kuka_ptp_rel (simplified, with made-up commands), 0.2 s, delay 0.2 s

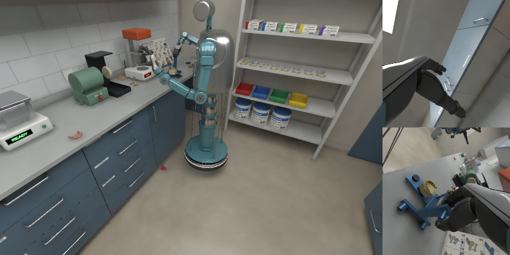R joints -13 60 39 102 102 -86 -74, 362 -471 1063, 28 0 -96, 36 93 10, 32, tips 15 23 124, 24 70 125, 6 70 125. L joints 4 7 -2 119 3 21 -2, 498 217 1237, 97 -6 22, 23 9 -97, 96, tips 15 12 123, 21 -106 124, 4 -106 125. Torso joints 385. Base. Camera 53 1495 1580, 6 -81 -58, -100 -8 1

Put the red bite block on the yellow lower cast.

R: PTP_REL {A1 -0.03, A2 -0.02, A3 0.05, A4 0.06, A5 -0.01, A6 -0.01, A7 0.03}
R: GRIP(10.0)
R: SET_thumb({thumb_x 3.2, thumb_y 24.1, thumb_z -11.6})
R: SET_index({index_x -2.2, index_y -14.2, index_z -5.1})
R: SET_middle({middle_x -1.2, middle_y -13.2, middle_z -6.4})
